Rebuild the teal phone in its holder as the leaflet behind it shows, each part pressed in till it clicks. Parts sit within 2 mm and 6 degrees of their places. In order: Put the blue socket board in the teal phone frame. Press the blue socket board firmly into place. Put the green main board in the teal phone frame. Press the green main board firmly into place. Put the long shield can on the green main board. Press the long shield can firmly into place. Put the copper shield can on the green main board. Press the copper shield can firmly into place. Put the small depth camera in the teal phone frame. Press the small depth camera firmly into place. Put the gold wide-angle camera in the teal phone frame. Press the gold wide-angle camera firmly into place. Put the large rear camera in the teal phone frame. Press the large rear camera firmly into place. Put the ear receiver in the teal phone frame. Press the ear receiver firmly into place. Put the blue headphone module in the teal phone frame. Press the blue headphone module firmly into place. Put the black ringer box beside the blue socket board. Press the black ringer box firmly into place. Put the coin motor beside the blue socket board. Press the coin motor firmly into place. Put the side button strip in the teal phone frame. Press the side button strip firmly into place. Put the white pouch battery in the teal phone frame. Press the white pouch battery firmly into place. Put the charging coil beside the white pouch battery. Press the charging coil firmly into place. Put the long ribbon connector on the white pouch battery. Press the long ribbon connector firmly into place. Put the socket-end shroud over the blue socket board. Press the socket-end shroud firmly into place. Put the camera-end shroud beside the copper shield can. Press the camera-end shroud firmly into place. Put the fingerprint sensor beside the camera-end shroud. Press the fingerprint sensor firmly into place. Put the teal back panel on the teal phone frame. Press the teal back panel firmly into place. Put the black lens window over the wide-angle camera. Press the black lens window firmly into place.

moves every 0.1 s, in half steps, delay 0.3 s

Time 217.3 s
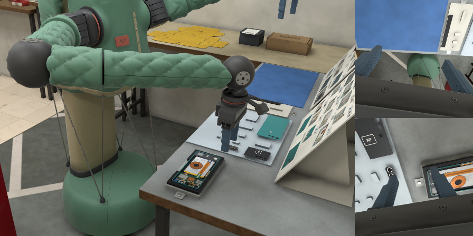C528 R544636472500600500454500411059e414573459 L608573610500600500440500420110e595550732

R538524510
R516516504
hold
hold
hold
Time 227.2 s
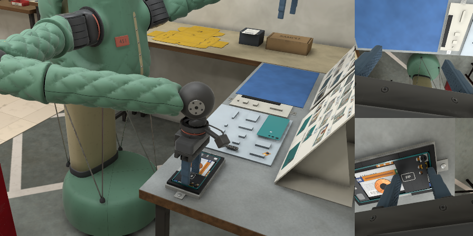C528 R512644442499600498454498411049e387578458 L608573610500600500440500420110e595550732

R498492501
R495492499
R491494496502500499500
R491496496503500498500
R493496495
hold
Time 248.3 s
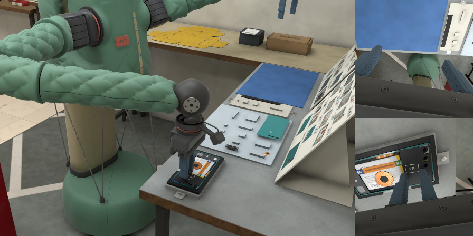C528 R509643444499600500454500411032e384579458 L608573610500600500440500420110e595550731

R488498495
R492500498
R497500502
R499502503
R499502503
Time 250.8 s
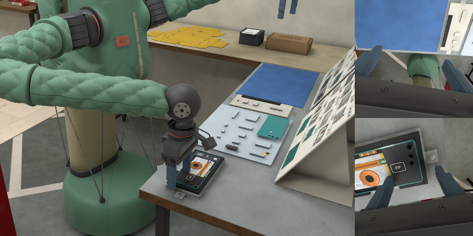C528 R505644441500600500454500411075e379580459 L608573610500600500440500420110e595550731

R506488503
R512490500
R514492501e528490497
R510494501e524492497
hold
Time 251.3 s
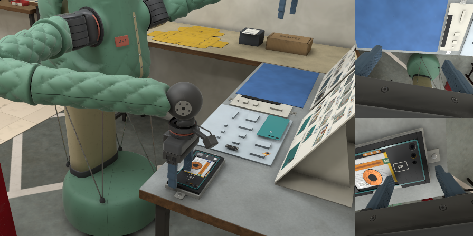C528 R506643442500600500454500411075e380580459 L608573610500600500440500420110e595550731

R498498501
hold
hold
hold
R513498502500500500460
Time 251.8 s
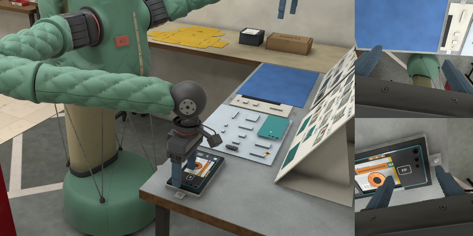C528 R508643441500600500454500411075e382579459 L608573610500600500440500420110e595550731

R522500501500500500460
R520500502500500500460
hold
R499496503500500500460
R497496502500500500465
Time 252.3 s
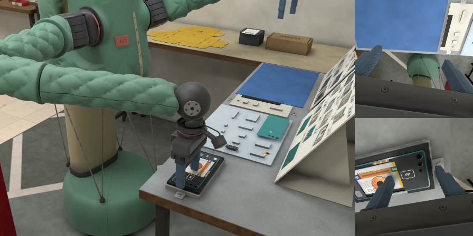C528 R511643441500600500454500411064e385579458 L608573610500600500440500420110e595550732

R498500501
R498504501
hold
hold
hold
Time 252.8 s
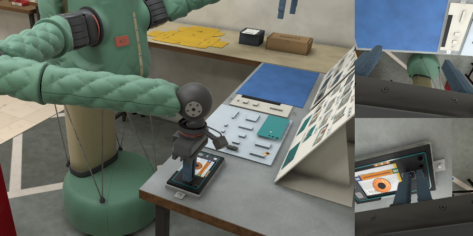C528 R511644441500600500454500411000e386579458 L608573610500600500440500420110e595550732

hold
R499504503
R499510503
R499514503
R499520503
R499524503
R499526503
R498528501
hold
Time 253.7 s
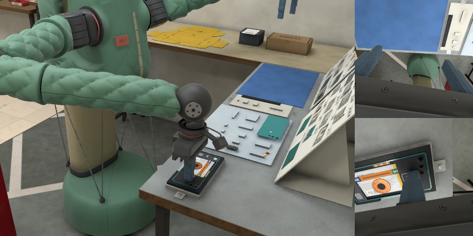C528 R511644441500600500454500411000e386579458 L608573610500600500440500420110e595550731

hold
R498508501
R503488505
R528466521500508500500
R556446539499516498500
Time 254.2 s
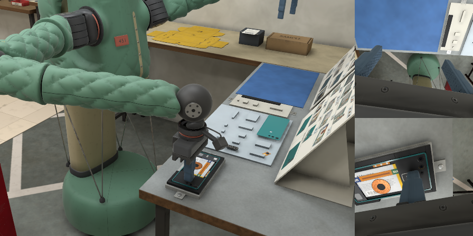C528 R511644441500600500454500411000e386579458 L608573610500600500440500420110e595550731

R579446556499522498500e585474499
R593462564499526498500e605474501
R600478567500526500500e611482504
R600486567500526500500e613492508
R602492568500526500500e617492513
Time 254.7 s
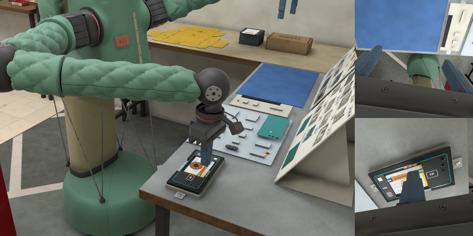C528 R524636450500600500443500418000e395576458 L608573610500600500440500420110e595550732

R601498566500526500500
R599504565499526498500
R595510563499524498500
R579516551500520500500
R562522542500516500500
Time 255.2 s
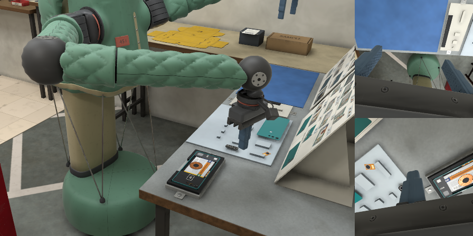C528 R552634467499600500425500434000e422571460 L608573610500600500440500420110e595550731

R543522530501510497500
R528520521501506497500e545514513
R513514511e531510510
hold
hold
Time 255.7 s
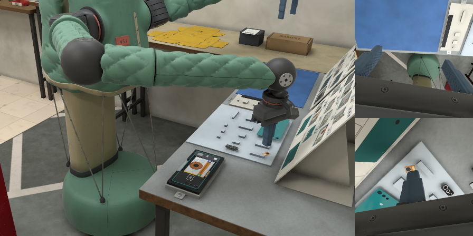C528 R570640478500600500416500446000e443573465 L608573610500600500440500420110e595550732

hold
hold
hold
R496498498
R494498497
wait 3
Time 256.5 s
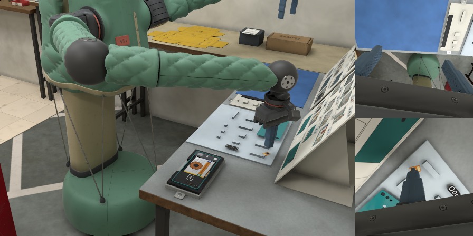C528 R571641479500600500416500446000e445573466 L608573610500600500440500420110e595550732

R498510501
R498524501
R497528499
R497522499
R497516499
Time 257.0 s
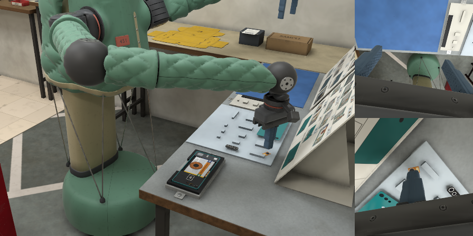C528 R571643479500600500416500446000e444574466 L608573610500600500440500420110e595550732

R498512501500498500500
R499506498500496500500
R500506496500490500500
R502506492500482500500
R506506487500474500500
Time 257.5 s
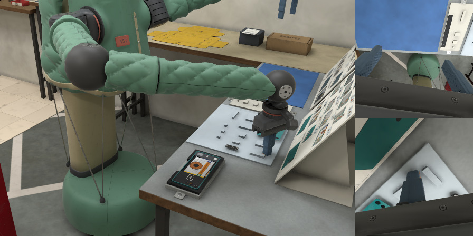C528 R571648479500600500416500446000e445576465 L608573610500600500440500420110e595550732

R507506484500470500500
R507506484499468498500
R505506485499468498500
R503506489499466498500
R499506494498464501500
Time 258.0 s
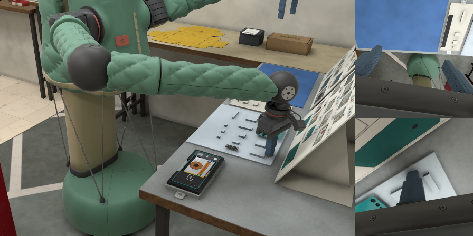C528 R572648477500600501429500430000e446577466 L608573610500600500440500420110e595550731

R497506495498464501500
R494506494499470498500e511508503
R492506491499478498500e508506502
R489506485500486500500
R487506482
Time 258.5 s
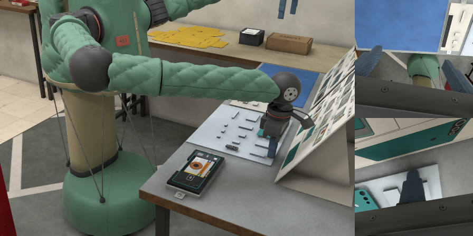C528 R573648475499600500453500411000e447578466 L608573610500600500440500420110e595550731

R487506482
R487506482
R489506485
R491506489
hold
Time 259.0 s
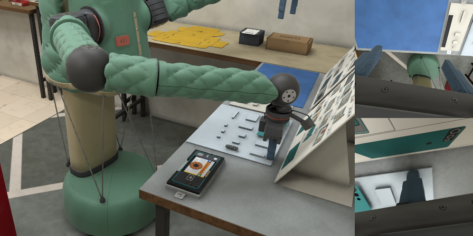C528 R571648473500600501461501408000e445578465 L608573610500600500440500420110e595550731

hold
hold
R495490496498502501500
R495474496498504501500
R497464499497508499500
R498462504499512498500
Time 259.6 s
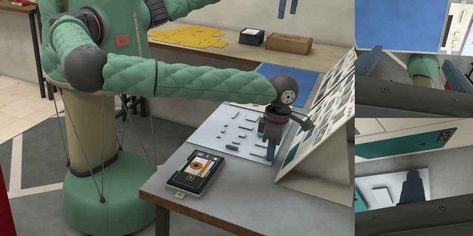C528 R571648471500600501461501408000e444578465 L608573610500600500440500420110e595550731

R497476506500510500500
hold
R498498501
hold
R497500499
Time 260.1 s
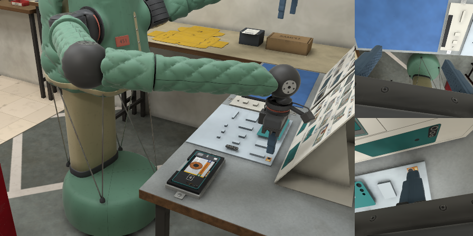C528 R570641471500600500454500411000e443575465 L608573610500600500440500420110e595550732

R498508501
R498520504
R497526502
R496524500
R497518499
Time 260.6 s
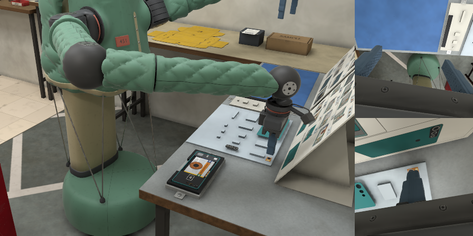C528 R571643472500600500454500411000e444576465 L608573610500600500440500420110e595550732

R498514501
R497506499
R497506495
R494506490
R493506483
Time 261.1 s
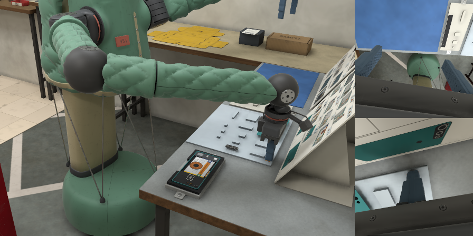C528 R570648472500600500454500411000e444578465 L608573610500600500440500420110e595550732

R490506483
R486506480
R483506482
R480506486
R478506490
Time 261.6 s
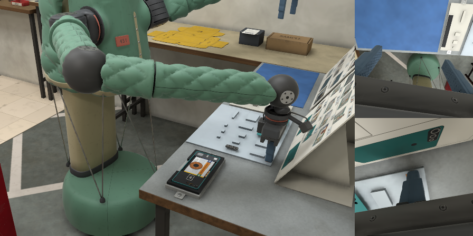C528 R570648470500600500455500411000e443579465 L608573610500600500440500420110e595550732

R477506493
R481506495
R486506496
hold
R492506498
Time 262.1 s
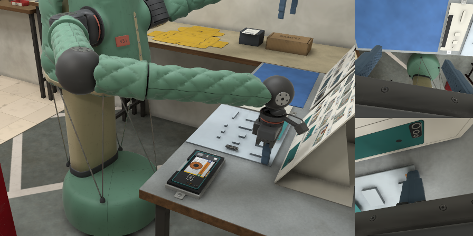C528 R566648467501600500454500411000e440579463 L608573610500600500440500420110e595550732

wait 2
R494492497501498502500e515494505
R494480497501490502523e515492505
R495478496500466500500
R496484498500440500500
R495488496500424500500
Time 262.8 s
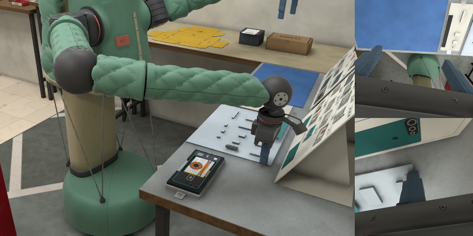C528 R565647467500600500455500411000e438578463 L608573610500600500440500420110e595550732

R495490496500414500500
R495490496499410498500
R495492496499412498500e511504503
R495492496500412500500
R497490495500414500500
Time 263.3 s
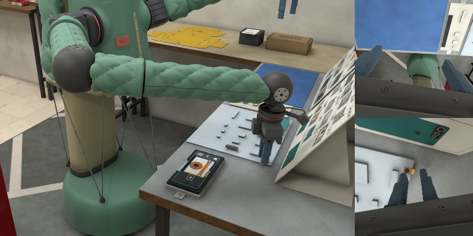C528 R565644466500600500508500400023e438578463 L608573610500600500440500420110e595550732

R498492497500426500500
R495492496500440500500
R495492496500456500500
R495492496500468500500
R497494499500484500500
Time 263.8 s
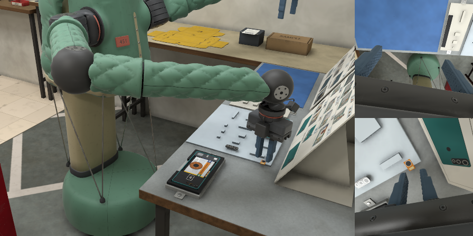C528 R564642465500600500575500434023e437578463 L608573610500600500440500420110e595550732

hold
R498496501
R497496499
R497498499
R498510501500498500500
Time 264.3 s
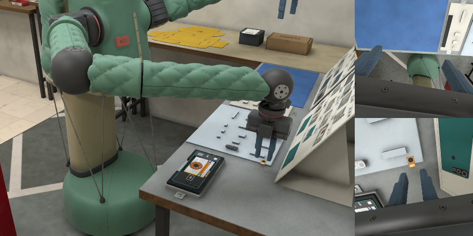C528 R564641464500600500589500454023e437578463 L608573610500600500440500420110e595550732

R497522502
R497524502
R497520499
R498516501
R498512501
hold
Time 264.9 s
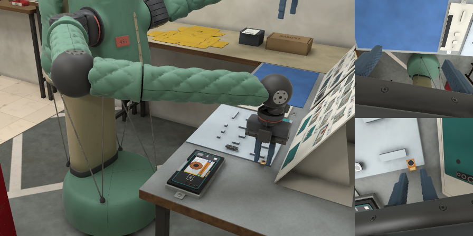C528 R564646464500600500589500455023e437580463 L608573610500600500440500420110e595550732

hold
R497496499500500500497
hold
hold
R498498501499500498497
Re514504504
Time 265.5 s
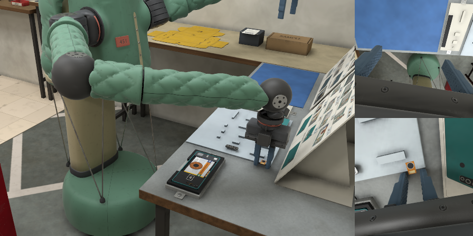C528 R564648464499600500589500455023e437582463 L608573610500600500440500420110e595550732

R497498499502500499497
hold
R496498500500500500497
hold
R498496501
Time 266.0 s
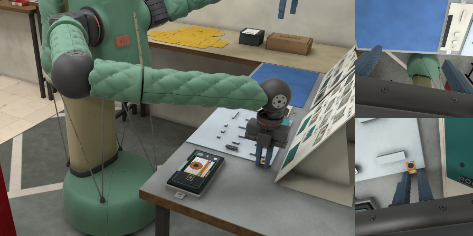C528 R564648464500600500589500455014e437581463 L608573610500600500440500420110e595550732

hold
R498492501
R497488499
R497480499
R498474501
R498474501
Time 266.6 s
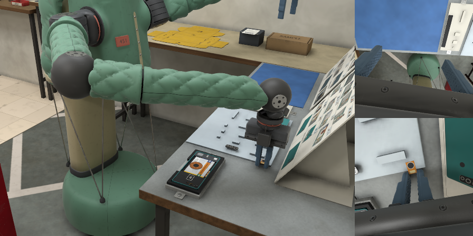C528 R564648464500600500589500455013e437581463 L608573610500600500440500420110e595550732

R498478501
R497486499
hold
hold
hold
